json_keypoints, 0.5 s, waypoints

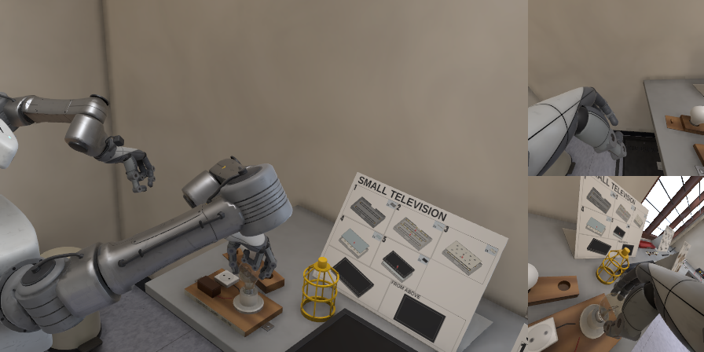R 576 -200 122, 1 0 -100, 62 -78 0, 47, tips 13 18 134, 25 80 136, 7 80 135, -11 46 60. L 544 185 188, 19 -42 -89, -89 -45 2, 5, tips 17 -35 122, 19 -66 124, 7 -47 80, -11 -43 71. Camera -245 -1098 1010, 61 64 -46, 74 -67 4
{"right": {"points": [574.6, -200.4, 241.5, 554.8, -174.0, 121.5, 596.4, -226.0, 121.6], "thumb": [13.2, 17.6, 133.9], "index": [25.3, 80.2, 135.6], "middle": [6.8, 80.4, 135.4], "ring": [-10.8, 46.3, 60.3]}, "left": {"points": [521.1, 235.0, 294.6, 532.8, 179.0, 188.3, 554.8, 190.3, 187.7], "thumb": [17.2, -35.3, 122.1], "index": [18.6, -66.0, 124.2], "middle": [7.0, -46.5, 80.1], "ring": [-11.2, -43.1, 70.8]}}

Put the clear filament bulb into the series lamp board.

{"right": {"points": [574.4, -198.4, 239.8, 583.6, -176.0, 119.5, 563.7, -223.6, 120.2], "thumb": [15.1, 35.1, 131.1], "index": [24.8, 70.3, 134.2], "middle": [6.5, 71.7, 133.1], "ring": [-10.7, 45.9, 60.4]}, "left": {"points": [520.5, 235.8, 294.2, 532.8, 180.0, 188.0, 553.7, 190.7, 187.4], "thumb": [17.5, -36.1, 122.4], "index": [18.8, -64.9, 123.2], "middle": [7.0, -46.6, 80.3], "ring": [-11.2, -43.7, 70.4]}}
